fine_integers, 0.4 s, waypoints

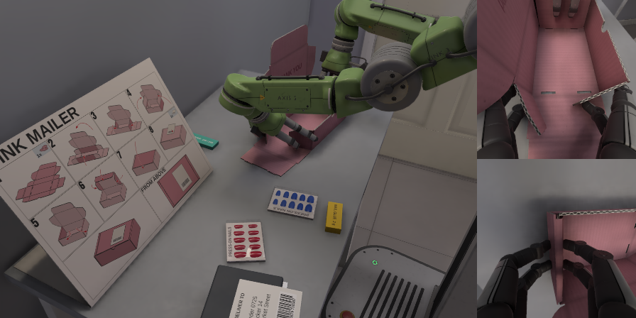R 407 -125 40, 5 22 -97, 5 97 23, 13, tips 19 -14 144, 18 15 144, -18 15 144, -18 -13 144. L 440 91 28, -7 -68 -73, -100 9 1, 126, tips 19 94 137, 18 -57 147, -18 -47 148, -18 52 146. Base. Camera 33 893 612, 45 -66 -60, -83 -56 0
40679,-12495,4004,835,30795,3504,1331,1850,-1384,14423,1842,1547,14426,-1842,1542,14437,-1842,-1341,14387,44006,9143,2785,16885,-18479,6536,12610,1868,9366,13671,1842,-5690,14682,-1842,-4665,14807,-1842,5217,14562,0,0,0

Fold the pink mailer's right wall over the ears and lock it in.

40738,-12948,3857,790,30152,7782,0,1850,458,13431,1842,-1392,12893,-1842,-1282,13018,-1842,1416,12797,43386,8733,1369,16871,-18515,6625,11919,2055,9004,13920,1842,-4939,14773,-1742,-4455,14889,-1842,4641,14731,2,11,2
